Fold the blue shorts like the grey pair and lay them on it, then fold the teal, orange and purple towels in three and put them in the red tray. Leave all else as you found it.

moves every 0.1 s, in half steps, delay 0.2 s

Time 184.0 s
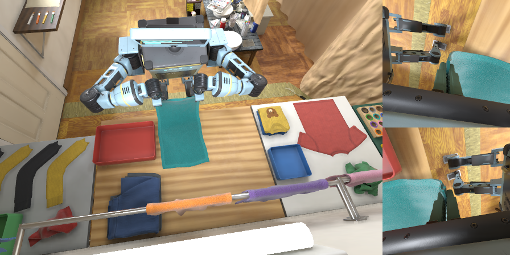C564 R455731402496596526485474595005e381691378 L511731411496596526515526405003e589693406

R504508440489500498500 L509508440489500498500
R505508447 L509508448
R506508453e506500497 L509508452500500500500
R505510455503500502500e509500496 L510508455504500500500
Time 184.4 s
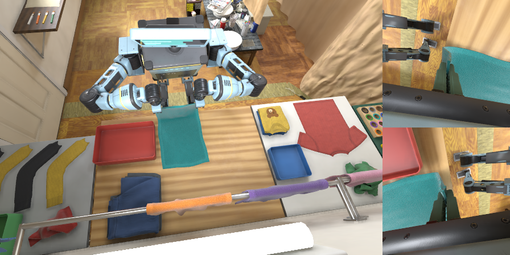C564 R456733389497598518485481597005e381692379 L512733399497598518516518403003e589692406

R505510455506500501500 L510510455504500500500
R505512455508500502500 L509512457506500501500
R506514457508500502500 L508516458509500501500
R505516459508500502500 L509518461509500501500
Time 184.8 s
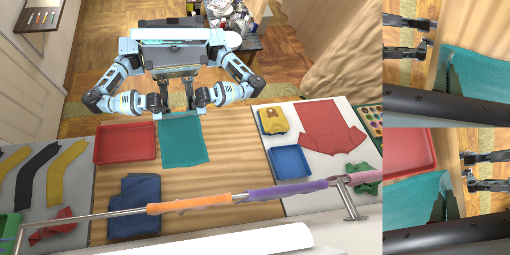C564 R457735380497598522485478596005e383693378 L514735389496598521515522404003e587694405

R504520461509500501500 L508518463509500501500
R505524464511500502500 L508522466511500502500
R504528465510500503500 L508528466511500502500
R505532468510500503500 L507532467511500502500
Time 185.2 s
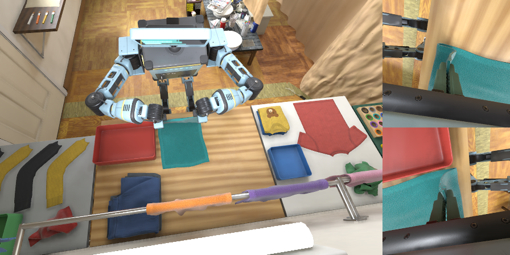C564 R458739371496596528485471595005e386696376 L515738381495596528515528405003e585697403

R504534470511500502500 L508534470511500502500
R503534471511500502500 L506536473511500502500
R502536476511498502500 L507536476509502501500
R502538480510498503500e519512495 L506538481509500501500e485512494
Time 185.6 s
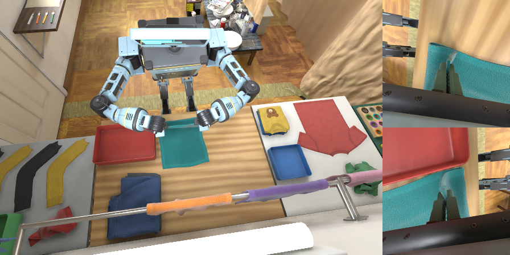C564 R459745365495593536485464592005e391700375 L516745374494593536515536408003e581701402

R501538482508500502500 L505536482509500501500
R500536484508500502500 L504536484509500501500
R501534487508500502500 L504534489506500501500
R501528491506500501500 L505530491506500501500
